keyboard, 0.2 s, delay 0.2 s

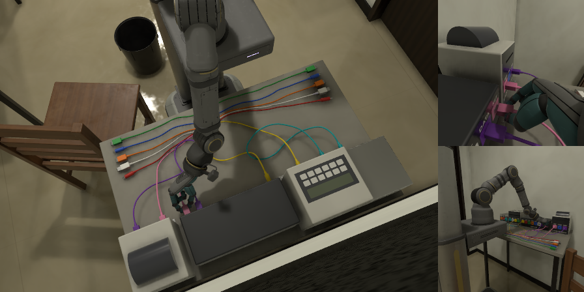R -136 919 161, 17 76 -63, -97 3 -22, 1, tips 6 33 102, 14 54 106, 6 38 52. Base. Camera 974, -5 94 35, 100 5 0

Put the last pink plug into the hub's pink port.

> z4 thumb 0 -2 0 index 0 2 0
